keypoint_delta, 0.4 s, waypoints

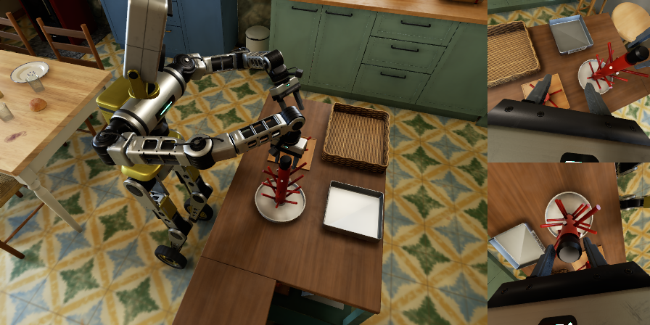R 135 840 663, 0 100 0, -89 0 46, 54. L 184 799 881, 41 78 -48, -75 0 -66, 64. Base. Camera 1119, -1 78 62, 100 2 0

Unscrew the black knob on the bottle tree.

R499500500450499461554500538 L500500500 B500500500
